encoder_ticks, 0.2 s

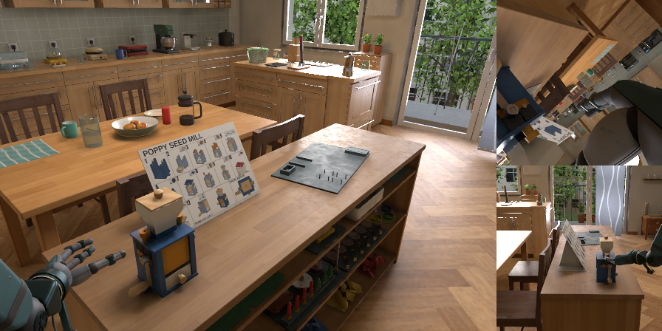R joints 104 56 103 -59 -99, -143 -661 1008, -77 -63 -5, 63 -74 -24, 96, tips 15 -12 123, 24 105 125, 6 106 125. Torso joints 739. Base. Camera -276 -14 1474, -25 -88 -42, -96 27 1
3233,2686,3223,1381,920,96,15,-12,123,24,105,125,6,106,125,739,0,0,2048

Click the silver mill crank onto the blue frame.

done
